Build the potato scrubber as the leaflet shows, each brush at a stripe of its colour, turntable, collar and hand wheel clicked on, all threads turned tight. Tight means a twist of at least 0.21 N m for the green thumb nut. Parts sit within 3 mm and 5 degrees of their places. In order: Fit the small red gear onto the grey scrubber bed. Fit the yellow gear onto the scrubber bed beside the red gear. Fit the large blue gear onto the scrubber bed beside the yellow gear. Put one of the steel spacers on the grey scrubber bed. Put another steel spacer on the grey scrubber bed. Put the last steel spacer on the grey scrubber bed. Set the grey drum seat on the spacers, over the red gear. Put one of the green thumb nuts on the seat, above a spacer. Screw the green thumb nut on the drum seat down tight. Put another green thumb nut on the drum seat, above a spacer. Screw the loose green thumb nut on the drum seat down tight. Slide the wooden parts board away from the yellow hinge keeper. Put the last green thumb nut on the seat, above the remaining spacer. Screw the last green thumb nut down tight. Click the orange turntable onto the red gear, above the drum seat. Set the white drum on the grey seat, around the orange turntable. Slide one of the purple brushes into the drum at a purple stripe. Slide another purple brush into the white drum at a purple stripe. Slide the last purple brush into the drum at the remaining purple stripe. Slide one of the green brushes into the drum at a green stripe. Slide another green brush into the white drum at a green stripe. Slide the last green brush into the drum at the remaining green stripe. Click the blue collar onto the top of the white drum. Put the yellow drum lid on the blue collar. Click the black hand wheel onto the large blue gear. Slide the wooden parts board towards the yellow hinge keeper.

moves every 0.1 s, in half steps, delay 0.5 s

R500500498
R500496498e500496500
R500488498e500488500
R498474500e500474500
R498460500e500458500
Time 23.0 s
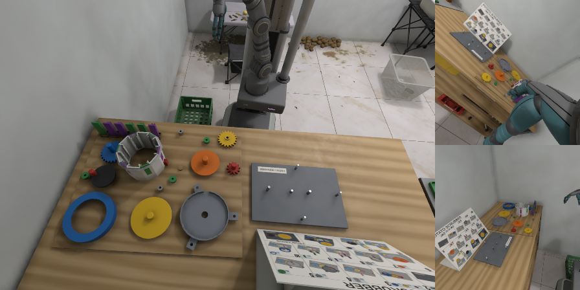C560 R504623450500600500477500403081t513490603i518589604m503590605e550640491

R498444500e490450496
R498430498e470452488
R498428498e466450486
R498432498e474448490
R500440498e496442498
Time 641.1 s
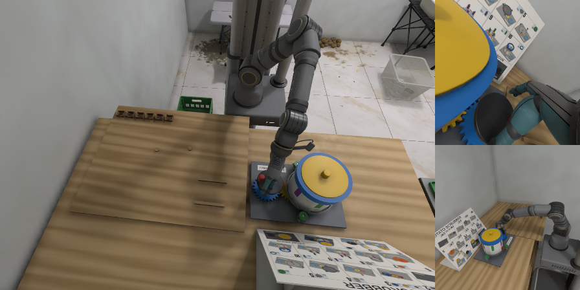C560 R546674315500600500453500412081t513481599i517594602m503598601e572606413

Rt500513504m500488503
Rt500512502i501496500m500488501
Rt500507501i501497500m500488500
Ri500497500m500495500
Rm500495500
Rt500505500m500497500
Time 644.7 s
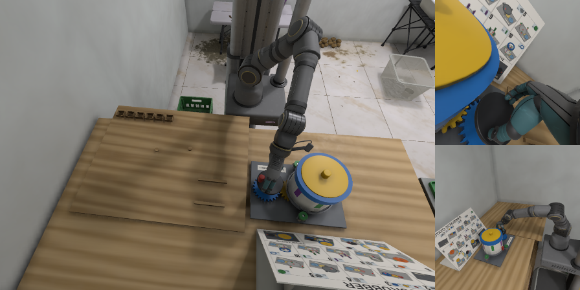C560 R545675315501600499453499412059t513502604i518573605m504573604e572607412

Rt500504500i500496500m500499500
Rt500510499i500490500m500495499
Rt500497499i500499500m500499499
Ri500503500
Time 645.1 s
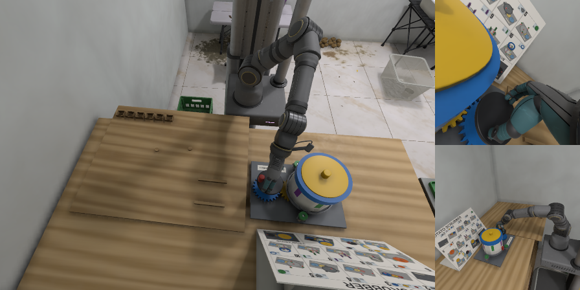C560 R546675315500600500453500412059t513503605i518575605m504574605e573607412

hold
Rt500496500
R498498498
R498486498
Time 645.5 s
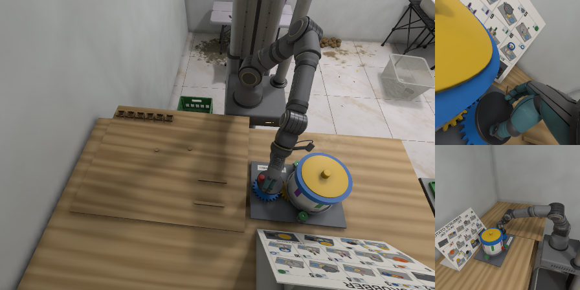C560 R546675315500600500453500412052t513509605i518572605m504574606e573606413

R498470498
R498458500
R498456500
R498466500
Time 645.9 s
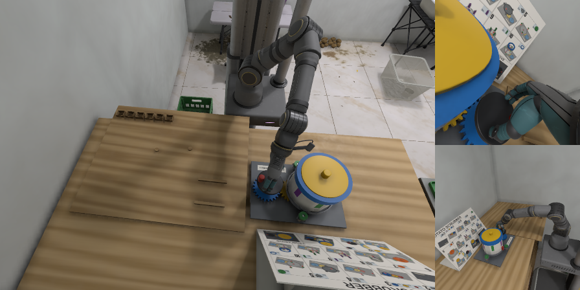C560 R546675315500600500453500412058t513504604i518575605m504575605e573606413

hold
hold
R498498500
hold
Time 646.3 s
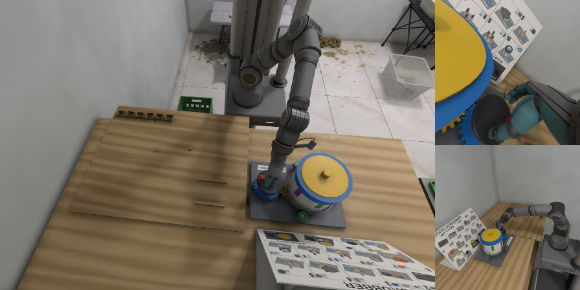C560 R546670315500600500453500412058t513504604i518575605m504575605e572606414

hold
Ri500501500m500499500
Rt500497500i499504500m500489497
Rt500492500i497509500m500472484
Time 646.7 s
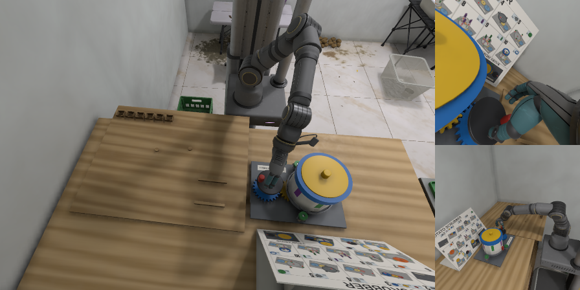C560 R546667315500600500453500412058t513504604i518575605m504575605e571605415

Rt500488499i496512499m501466469
Rt500488499i496510498m502473465
Rm501487474
hold
Rm500498494
Rm500500496
hold
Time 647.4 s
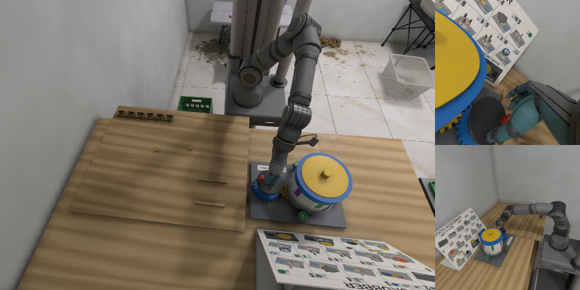C560 R546667315500600500453500412057t513495604i515586605m504544584e571605415

Rt500505501i500497501
R500480504t500511501i500487502
R500454508t500514501i500482502
R500422528500506500500t500513500
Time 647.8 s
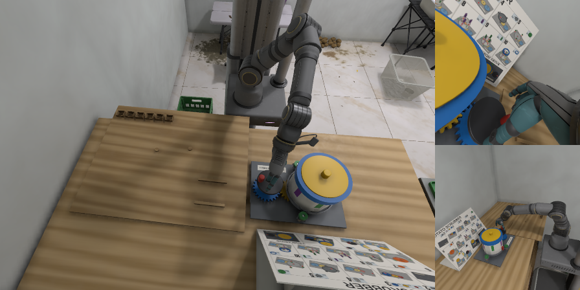C560 R546667315500600500453500412060t513490603i513589604m505536565e571605415

R498400554500516500500t500512500i500490500e506486560
R491400582500530500500t500511500i500491500m500500499e521494576
R481412600500542500500t500502500i500501500m501500500e535506582
R469432608500550500500t500507499i500494499e543516574
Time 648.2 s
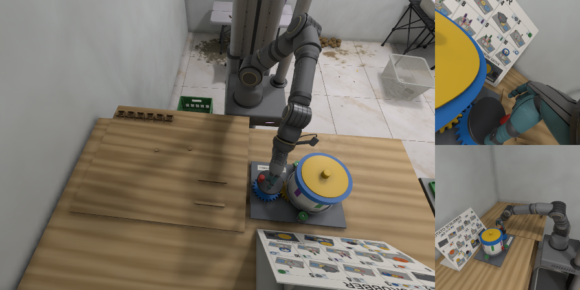C560 R546665315500600500453500412046t513499605i513578606m505537563e571604415

R461448606500554500500t500499500i500501500e547526564
R455462600502554500500e546530550
R451474594502556500500t500498500m499500500
R447482588502556500500t500499500
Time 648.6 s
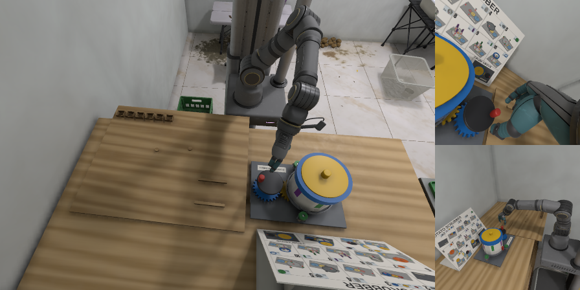C560 R546652323500600500445500416029t513510605i513567606m505537562e571603422

R445488584502556500500
R443492582502556500500
R441496578502556500500
R439498577500556500500
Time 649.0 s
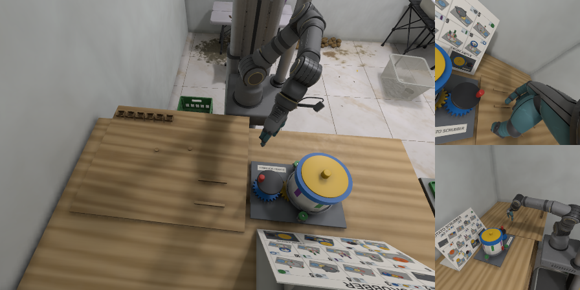C560 R540644339500600499425500434028t513511604i513567606m506537563e578606433

R439500573500556500500
R437502571502556500500
R437504569502556500500
R437506567502556500500
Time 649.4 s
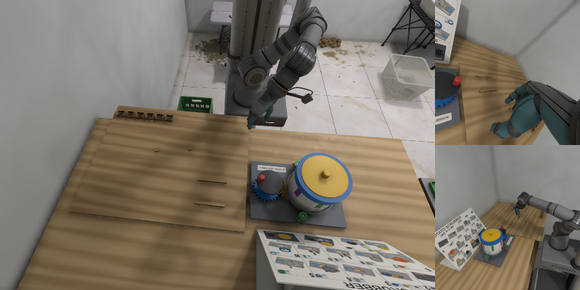C560 R531642354500600500408500462029t513511604i513568606m505537562e585612436

R435506565500554500500
R435508563502554500500e502506462
R432510561502554500500e496502458
R432512559502556500500e492498452
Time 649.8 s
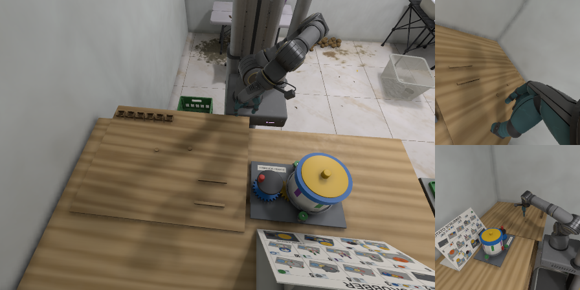C560 R522642365501600500400501490029t513511604i513568606m505537562e588615433

R430514557502556502500
R430516557500556502500
R428516555500554502500
R428518553500554500500
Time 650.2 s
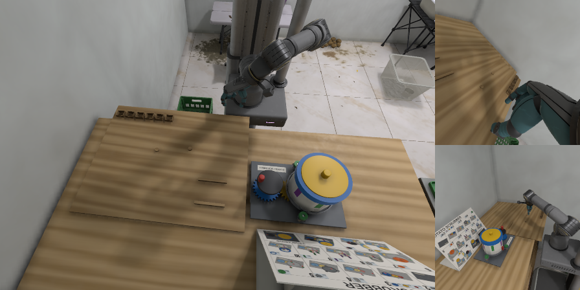C560 R513643373501600500401501515029t513511604i513568606m505537562e589617429

R426520551500554500500
R426522549502554500500
R424522547502554500500
R424524545500554500500e433480437
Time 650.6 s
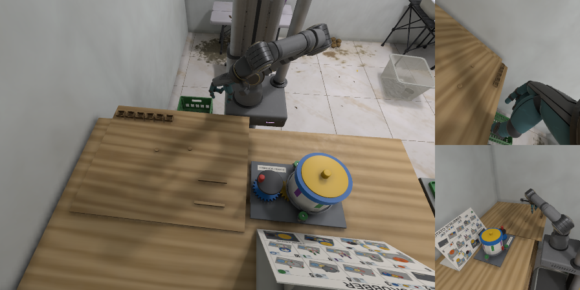C560 R503645382500600500410500544029t513511604i513568606m505537562e588616422

R422526543500554500500e425480439
R422530541500554500500e418482441
R420532537500554502500e409486439
R418536535500556502500
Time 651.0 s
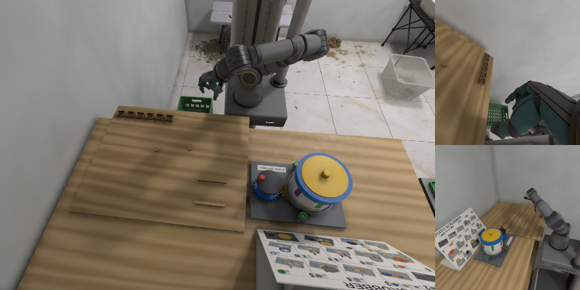C560 R492648390500600500426500567029t513511604i513568606m505537562e583615412

R416540531500556502500
R414546527500554500500
R412552523500554500500
R408564515500554500500
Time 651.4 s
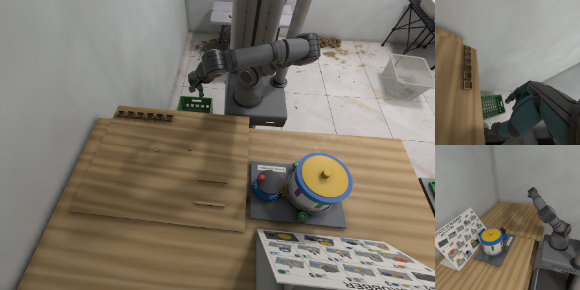C560 R479653397501600500451500587029t513511604i513568606m505537562e568611399

R406578507500554502500
R410598495500546502500
R422614485500536502500
R444612482498524500500
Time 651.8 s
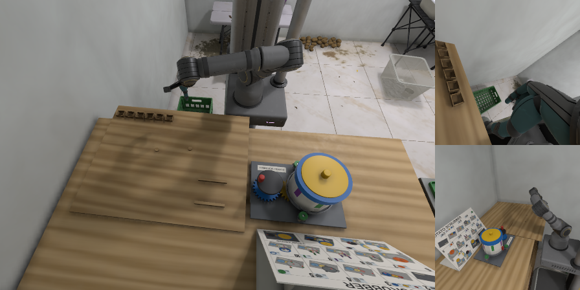C560 R466660402501600500478500598029t513511604i513568606m505537562e552611390

R466600484498514500500
R484570490
hold
R498516498
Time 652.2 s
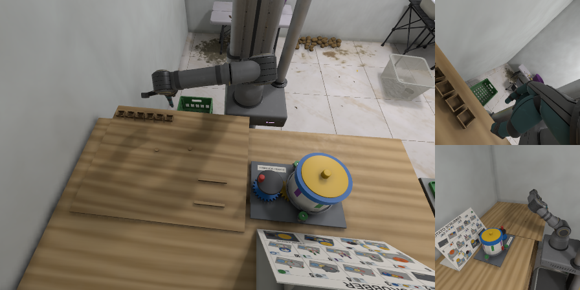C560 R454671402500600501502499600029t513511604i513568606m505537562e536617384

hold
hold
hold
hold
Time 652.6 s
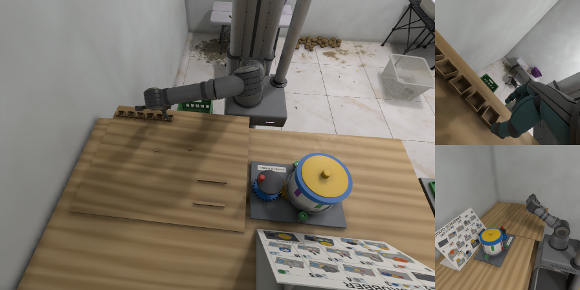C560 R448685400501600500510500599029t513511604i513568606m505537562e526625379

hold
hold
R502498500
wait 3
R500516498
R498532496
R498544496500500502500
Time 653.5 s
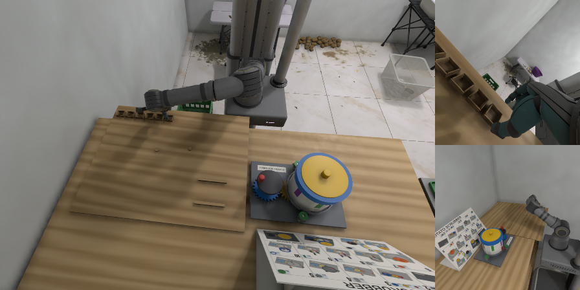C560 R448686400500600500510500599029t513511604i513568606m505537562e525626379

R498544498
R500532500
hold
hold
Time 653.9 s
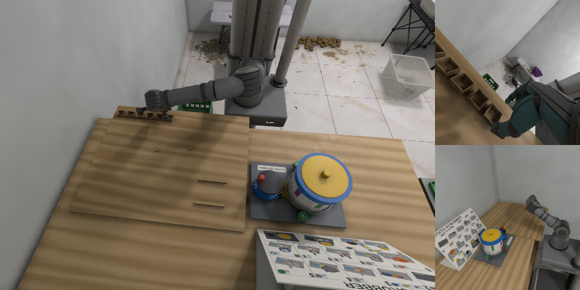C560 R449688399500600500510500599029t513511604i513568606m505537562e525626379

R500502500
hold
hold
Rt500505500i500495500
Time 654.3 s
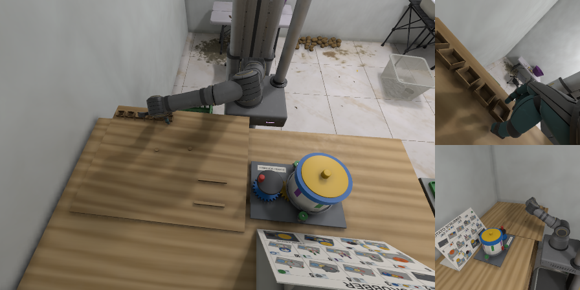C560 R448693399499600500510500599029t513511604i513568606m505537562e525628378

hold
Rt500505500i500495500
Rt500504500i500494499
Rt500504500i500494499
Rt500504500i500494500
Rt500504500
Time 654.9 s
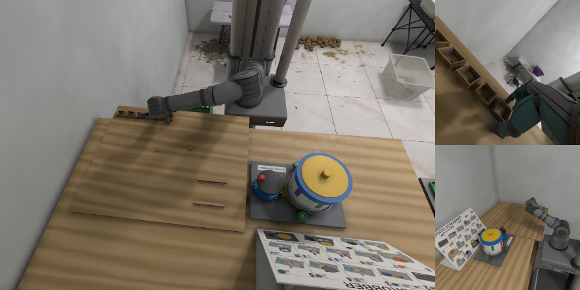C560 R448694399499600500510500599025t513513604i513565606m505536562e525629378

Rt500504500i500501500
Rt499500500i500499500
Rt501514497i502484496m500500499
Rt502527490i504470488m500500497
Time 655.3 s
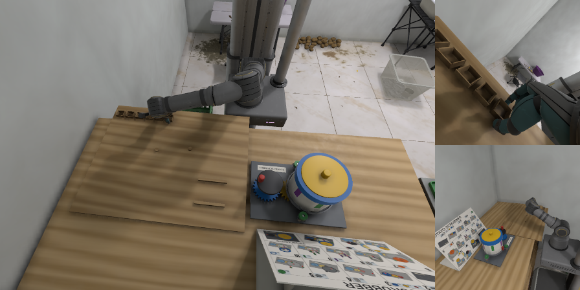C560 R448694399499600500510500599019t513517604i513560605m505536562e525629378

Rt504537482i506463480
Rt504536483m500500497
Rt504537482i505464480m500500497
Ri506464480
Rm500500497
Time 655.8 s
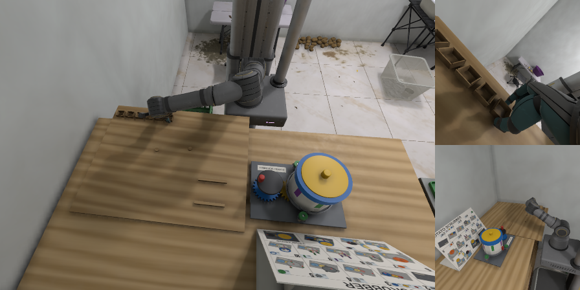C560 R448694399499600500510500599013t513521604i514557605m505537561e525629378

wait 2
R498500494m500500498
R496500488
R492500478
R488500468t505535483m500501498
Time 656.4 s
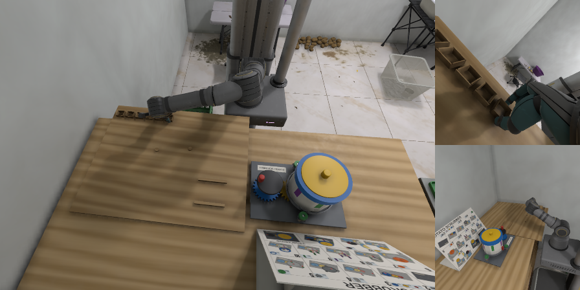C560 R448694399499600500510500599013t513521604i513557605m505537556e525629378

R482500458
R478500450
R476500442
R473500438
R473500434
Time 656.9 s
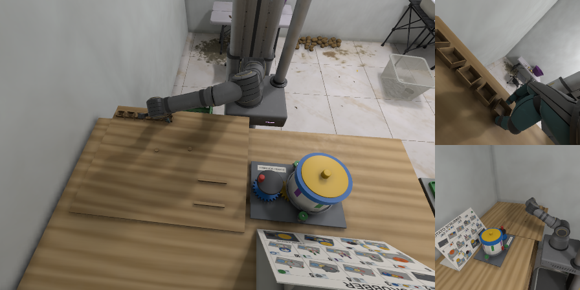C560 R448694398500600500511500599012t512523604i513558605m505537554e524629377

R471500432
R471500432
R473500434
R476500440
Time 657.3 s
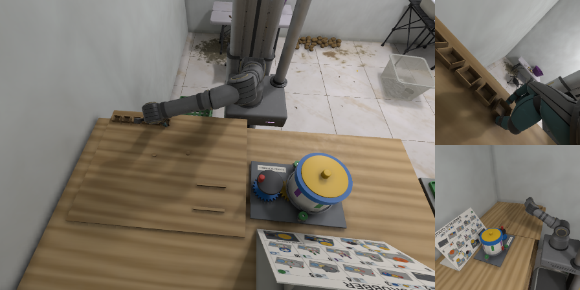C560 R444694391500600501511499599012t512523604i513558605m505538553e520632377

R480500446
R486500462
hold
hold
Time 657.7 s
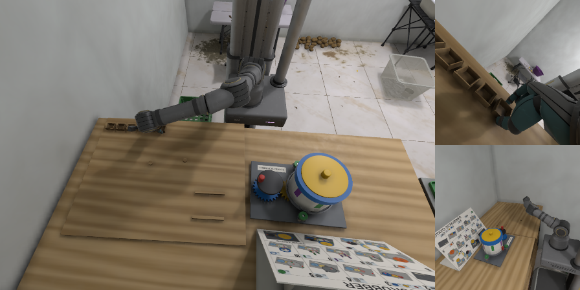C560 R441694383500600501511499599012t511523604i513558605m505538553e516635377

hold
Rt509534483
hold
hold
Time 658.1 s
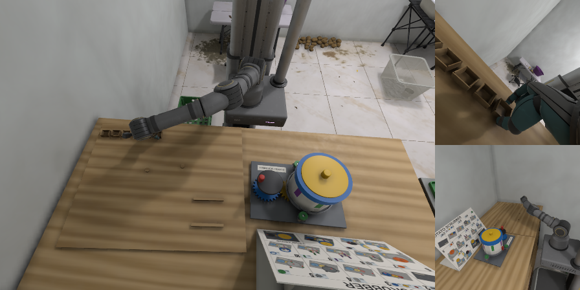C560 R438694376500600501511499599012t510523604i513558605m505538553e510640378

hold
Rt506527489i504470487
Rt502510498i501489498
Rt500499500i500501500
Ri499501500
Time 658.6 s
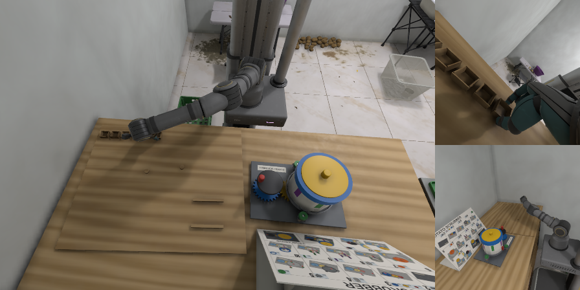C560 R438694375499600500510500599012t511523604i513558605m505538553e510640378

Rt500499500i500502500
Rt500498500i500502500
Rt501493500i500505500m500500501
Rt501488500i499511500m500499505
Rt501491500i499512499m500500505
Rt501495500i499512499m500500505
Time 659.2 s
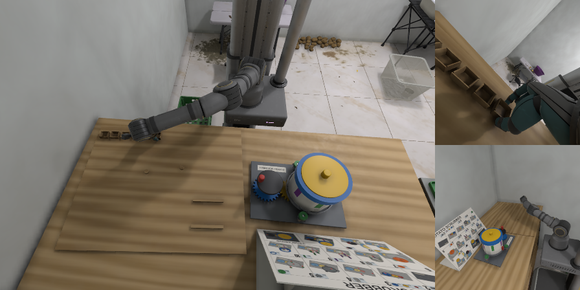C560 R438694375499600500510500599016t511520604i513560606m505538553e510640378

Rm500500505
Ri500499500
Ri500494500m500499503
Rm500500502
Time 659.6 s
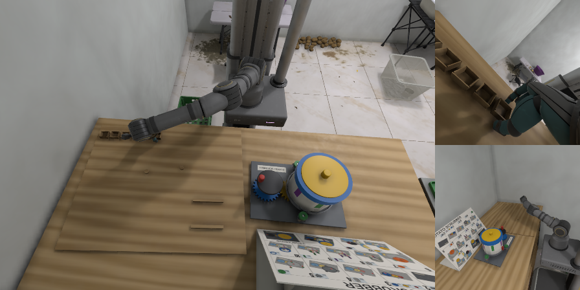C560 R438694375499600500510500599026t512513604i513566606m505537555e510640378

hold
hold
R500480500t500494500i500506500
R502458502t500488500i500511500
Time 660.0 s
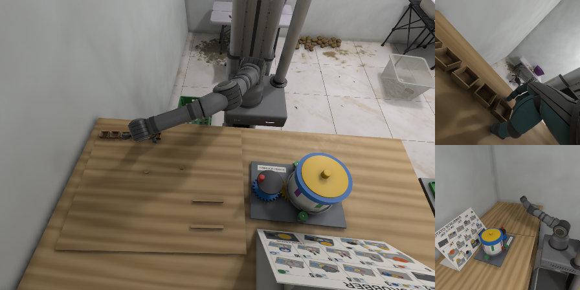C560 R438694375499600500510500599032t512510604i513572605m505537561e510640378

R512432508t500484500i500516500
R526418516
R548418526e558448496
R566428537e580442495
R580438545
